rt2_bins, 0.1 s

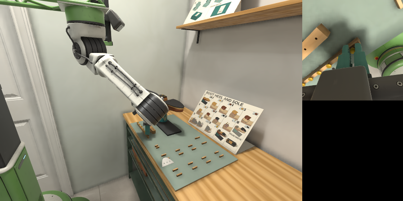R 622 30 852, 0 0 -100, -50 -87 0, 11. Base. Camera 287 -680 1365, 42 84 -35, 90 -44 2

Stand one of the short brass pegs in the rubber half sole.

0 134 127 144 128 128 128 239 128 128 128
